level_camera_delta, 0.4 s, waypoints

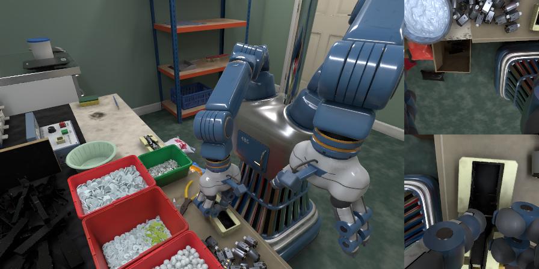R 51 466 417, 13 98 -13, -87 5 -49, 3, tips 0 2 113, 15 27 95, -15 28 95. L 180 300 265, 0 100 0, -55 0 83, 115, tips 0 72 116, 15 -71 117, -15 -71 117. Camera 510, 0 52 85, 100 1 0

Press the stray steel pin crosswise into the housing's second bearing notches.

R498518500501500500505t500495503i500500500m500499500 L499501499500500500500
